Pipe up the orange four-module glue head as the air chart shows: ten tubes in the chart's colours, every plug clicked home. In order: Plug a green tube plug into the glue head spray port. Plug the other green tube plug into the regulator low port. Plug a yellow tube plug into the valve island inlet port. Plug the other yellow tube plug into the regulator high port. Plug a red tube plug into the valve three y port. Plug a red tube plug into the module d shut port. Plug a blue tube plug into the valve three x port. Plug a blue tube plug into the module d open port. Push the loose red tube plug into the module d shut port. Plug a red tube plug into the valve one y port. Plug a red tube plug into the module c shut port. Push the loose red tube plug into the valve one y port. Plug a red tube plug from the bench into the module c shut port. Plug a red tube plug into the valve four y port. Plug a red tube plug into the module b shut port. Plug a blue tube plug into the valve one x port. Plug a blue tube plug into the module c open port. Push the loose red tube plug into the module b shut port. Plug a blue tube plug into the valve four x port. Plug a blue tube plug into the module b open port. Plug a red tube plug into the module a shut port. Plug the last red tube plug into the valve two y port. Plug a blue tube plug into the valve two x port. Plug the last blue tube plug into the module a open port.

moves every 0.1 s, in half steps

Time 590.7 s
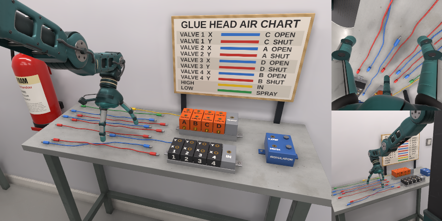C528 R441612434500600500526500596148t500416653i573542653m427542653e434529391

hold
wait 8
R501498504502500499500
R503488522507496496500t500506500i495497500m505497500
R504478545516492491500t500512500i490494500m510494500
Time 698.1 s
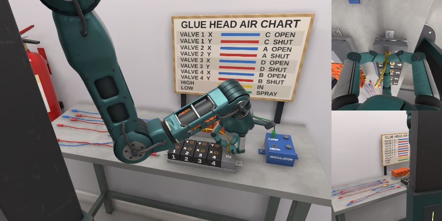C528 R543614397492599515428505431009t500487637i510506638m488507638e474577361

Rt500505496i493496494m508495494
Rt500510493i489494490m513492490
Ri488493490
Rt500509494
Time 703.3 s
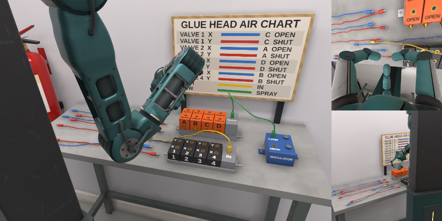C528 R487593425480595524563531429027t500477636i518510636m482511636e466578362

R419570540513438508500t500503500i499500500m501500500
R428582537512442511500t500504498i494496497m506496497
R439594531509446513500t500499502i504502503m496502503
R451600524505454514500
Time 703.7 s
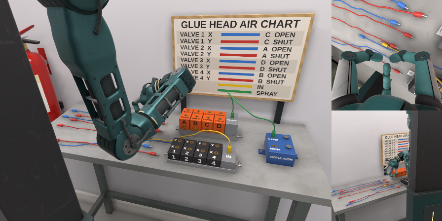C528 R471609433464591519584541464017t500481634i513508634m486508634e466578365

R467584515501470512500
R481560508497486509500
R492532503
hold
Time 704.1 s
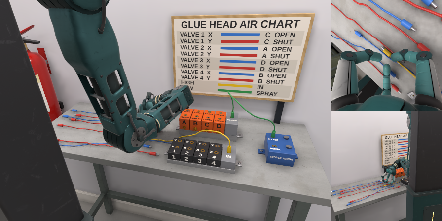C528 R466623435455589513585546476023t500480636i517510636m483510636e469577369

hold
hold
R493512504498502494500t500501500
R487524506496502491500t500503499i497498498m503498498
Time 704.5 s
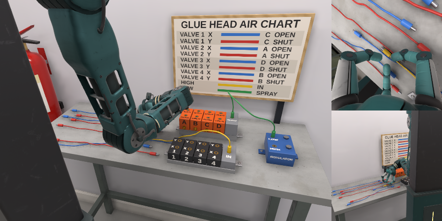C528 R466623435457589513586545475023t500480636i517510636m482510636e468577369

R485528506t500501500i499499500m501499500
R488526503t500502499i497498498m504498498
R492522503t500505497i494496496m506496496
R496518501t500502501i499499501m501499501
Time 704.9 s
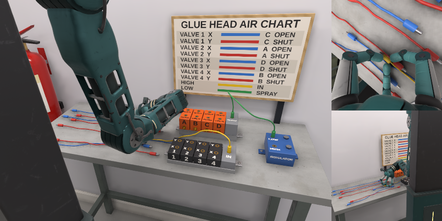C528 R463629436459591512587542474017t500483635i514508634m486508635e467577369

R498512501t500503502i498499502m498501502
R500512500t500502503i502501503
Rt500502502
Rt500503501
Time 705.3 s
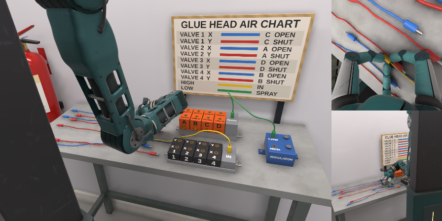C528 R463629436459590512587543474015t500486635i514508636m485508635e467577369

Ri502501501
hold
hold
hold
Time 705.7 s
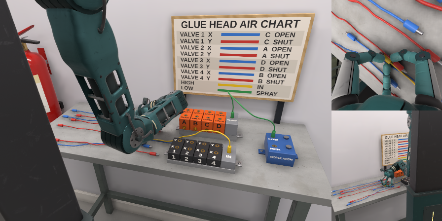C528 R463629436459590512587543475016t500486635i516509636m485508635e467577369

hold
Rt500499501i498499499m501500501
Rt500502499i494496496m504497498
Rt500505497i490494493m508495495
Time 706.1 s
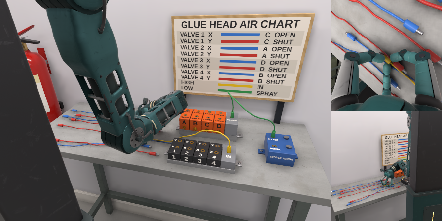C528 R463629436459590512587543474015t500485634i515509636m486508634e467577369

hold
hold
R500512500i492495496m508495496
hold
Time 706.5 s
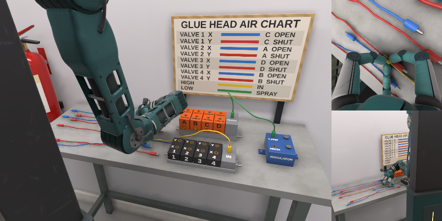C528 R463629436459591512587542474011t500490631i513508633m486508634e467577369

Rt500501501
hold
hold
R500506500t500498502i495497499m506497498
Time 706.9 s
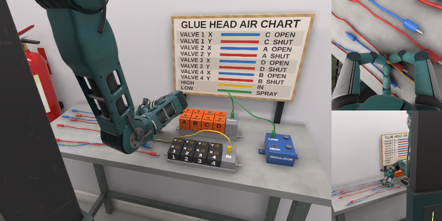C528 R463629436459591512587542474011t500490632i513508633m486508634e467577369

R500500500t500494503i500500501m501499500
R498500501t500488505i506503503m495503502
Rt500488504i507504503m494503502
Rt500493502i508504503m494504502
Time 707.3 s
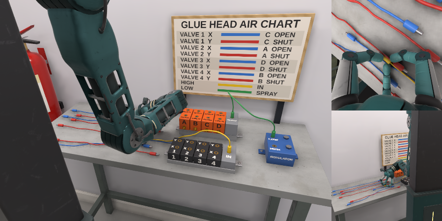C528 R463629436460591512587542474021t500480636i517510635m485509635e467577369

Ri504502501m494504502
Rm493504503
R502500499
R508488497m494503503
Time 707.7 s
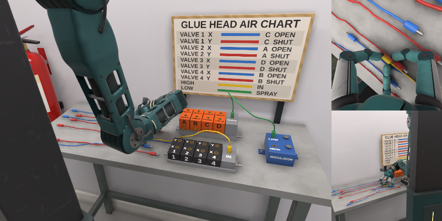C528 R463629436459591512587542474027t500478636i520512636m482511635e467577369

R511476495m494503503
R514468495i499500500m498501502
R514470495m502499500
R511480498m504498499
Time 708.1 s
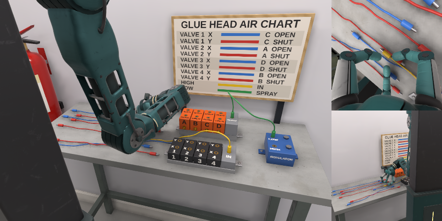C528 R466623435459591512587542474031t500478636i520511636m477513638e468577369

hold
R500500500
hold
R497502499t500502500i498499500m503498500
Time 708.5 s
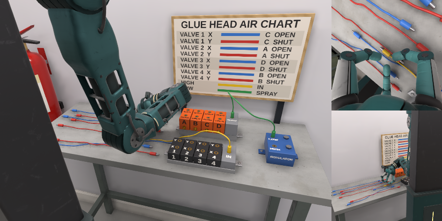C528 R466622435459591512587542474028t500478636i519511636m481511637e468577369

R493514500499494496500t500500499m502499499
R487524499498490494500t500503498i495497497m505497497
R487528502499492496500t500499500i499500500m501500500
R489526502t500502499i497498498m504498498
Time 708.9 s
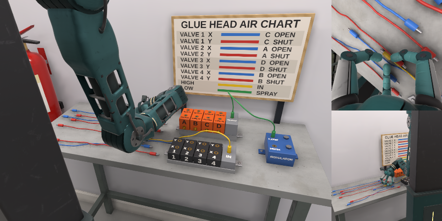C528 R464627435462592509589540478022t500479635i516509635m484509635e468577369

R494522502t500500501i500500501m500500501
R496516501t500501500i499499500m501499500
R498512501t500503499i496498499m504498498
R498512501t500506497i493496496m507496496
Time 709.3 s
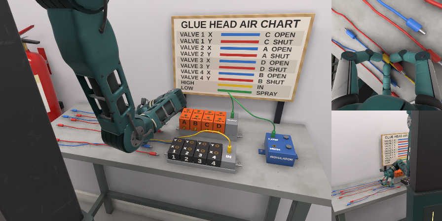C528 R463629435462592509589540478018t500481635i514508634m486508633e467577370

Rt500507496i492495495m508495496
R499510503
Rt500503499i493496496m508495497
Rt500502501
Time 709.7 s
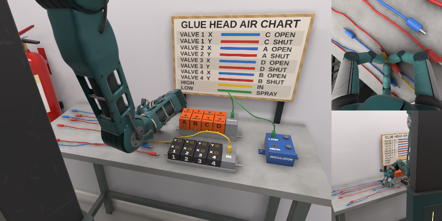C528 R463630435462592509589540478009t500487631i512507633m489506632e467577370

Ri493496497
Rt500502501
Ri493496496m507496497
Rt500502501i493496495
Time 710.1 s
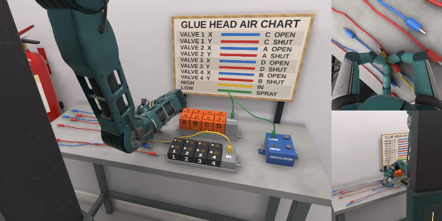C528 R463630435462592509589540478007t500489631i511506634m490506633e467577370

Ri492496495m507496497
hold
Rt500501502
hold
hold
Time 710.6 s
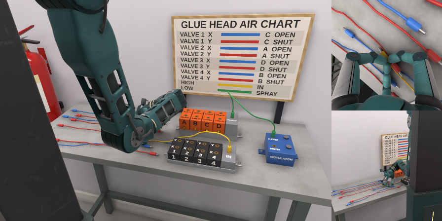C528 R463630435462592510589540478006t500490631i511506634m490506633e467577370

R498502504t500500502i493496496
R498496504t500497504i497499499m502499500
Rt500490505i506503501m493504502
R498498501t500488505i508505501m490506502
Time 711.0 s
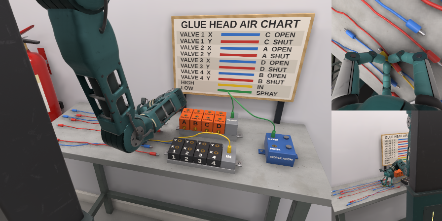C528 R463629435462592509589539478012t500485635i512507635m488507635e467577370

Rt500489503i510506502m489506502
Ri509505502
Rt500498500m494503502
R502500499i505503502
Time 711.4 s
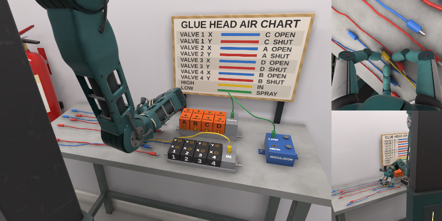C528 R463629435462592509589540478029t500477636i520511635m481511635e467577370

R506490498t500501500m496502502
R512476497m497502502
R515468497i501500502m500500501
R515468497i498499500m502499500
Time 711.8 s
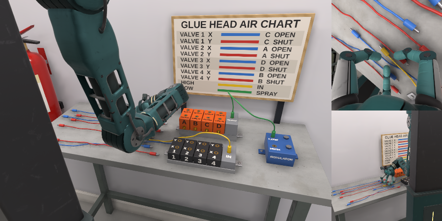C528 R465624435462592510589540478032t500478637i523513638m478513637e468577369

R509480499i497498499
Rm502499499
hold
hold
R497482499505498487500
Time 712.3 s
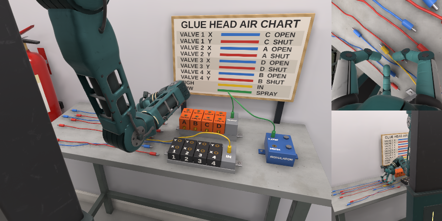C528 R466622435462592509589540478029t500478637i520512636m480511636e468577370

R490466500510496472500
R477472501507490454500
R467492505499486445500t500496500i503501500m497502500
R473518506491488455500
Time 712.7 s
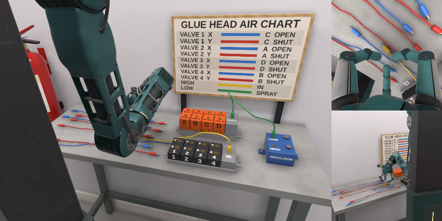C528 R463618435489599511598513485029t500477637i520512636m480512636e463578366

R486536507488494472500
R496530505492498488500
hold
hold
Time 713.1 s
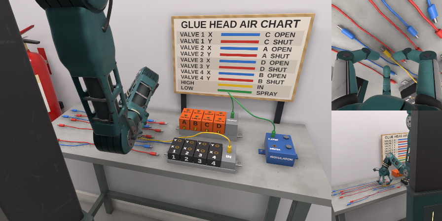C528 R461623436502600506599499488036t500474637i522513636m477513636e462577367

hold
R499500498
hold
R500510500498504501500t500506500i496498500m504498500
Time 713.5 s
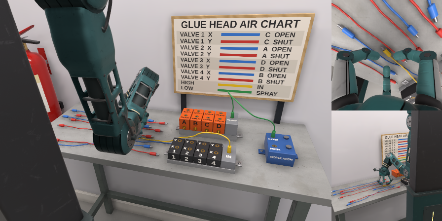C528 R461623436501600506599499488036t500474637i522513636m477513636e462577367

R499528498497508499500
R499536498497510499500i496498500m504498500
R497532499t500500499i499499499m501499499
R500522500t500503498i495497497m505497497
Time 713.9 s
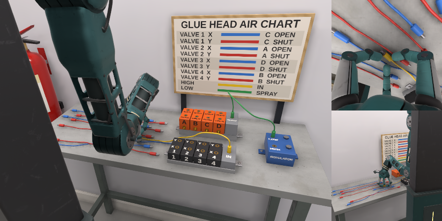C528 R461629436502600504598499482026t500479636i519511636m481511636e462578366

R500512500t500499499i499499499m501499499
Rt500503499i495497498m505497498
R500502500t500499501i501501502m499500502
Rt500501500i498499500m502499500
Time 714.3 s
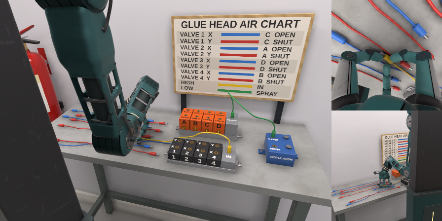C528 R461630435502600504598499483020t500481635i515509634m484509634e462578366

Rt500500501i500500502m500500502
Rt500504501i497498501m502499502
Rm502499502
Rt500505500i500500501m503498501
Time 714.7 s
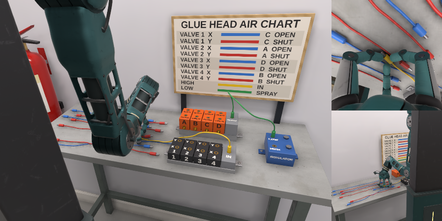C528 R461630435502600504598499482017t500483637i514508636m485509636e462578366

Rt500498500m503498501
Rm504498501
hold
Rt500503499i498499499m501499499
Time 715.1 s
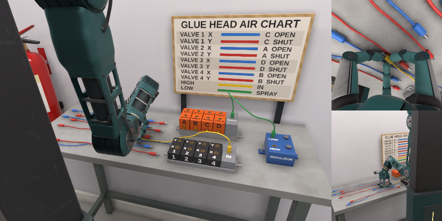C528 R461630435502600504598499482017t500481637i515509637m488507636e462578366

Rt500507497i493496496m505497496
Rt500510495i489493492m509495493
Rt500509495i488493491m511494492
hold
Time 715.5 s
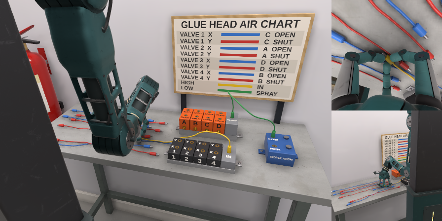C528 R461630435502600504598499482013t500486635i515509636m489507635e462578366

Ri487492491
hold
hold
R501498502501500502500
R501492502501504502500
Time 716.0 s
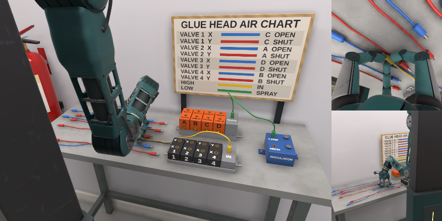C528 R461630436501600505598499483012t500487635i515509637m489506635e462578366

R496484493501516502500
R488480479500532500500
R475484452500548500500
R466492431500558500500
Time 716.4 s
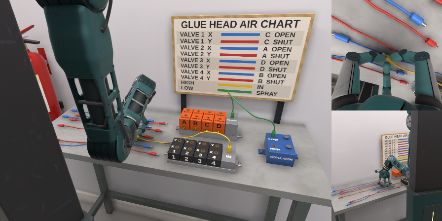C528 R459627431502600504593500462011t500488635i515509637m490506634e460578358

R471504443500552500500
R483514468502538499500
R495518489500520500500
R499516498500508500500t500504497i488493492m506496496
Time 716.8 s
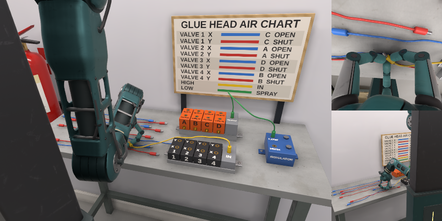C528 R455629423503600504578500438009t500489634i516509638m492505632e458577344

R501510502t500501499i496498497m501499500
Rt500498501i500500499m498501502
Rt500497501i501501500m497502502
Rt500496501i501501500m496502502
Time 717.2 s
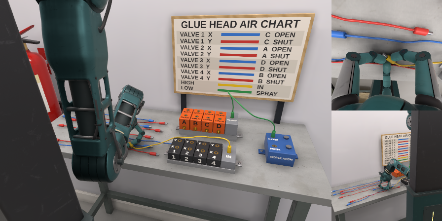C528 R455629423504600504578500437011t500488634i517510637m491505633e458577344

Rt500496501i502501500m496502501
Rt500495501i503502500m496502501
Ri503502500
Rt500497500i503502500m498501500
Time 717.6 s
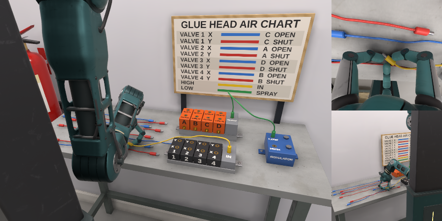C528 R455630423503600504578500437020t500483635i519511637m487508634e458577344

Rt500498500
R500498500i502501500
R500490500t500501500
R500480500t500501500
